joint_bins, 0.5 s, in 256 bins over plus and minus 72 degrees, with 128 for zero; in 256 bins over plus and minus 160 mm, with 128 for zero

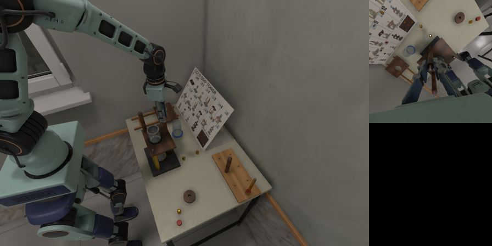R joints 15 25 39 115 -22 47 -124, 438 131 314, 0 0 -100, -34 -94 0, 18. Torso joints 441. Base. Camera 424 -428 874, 12 66 -74, 97 -23 -4

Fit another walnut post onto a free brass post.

128 130 127 129 127 125 128 0 128 128 128 128
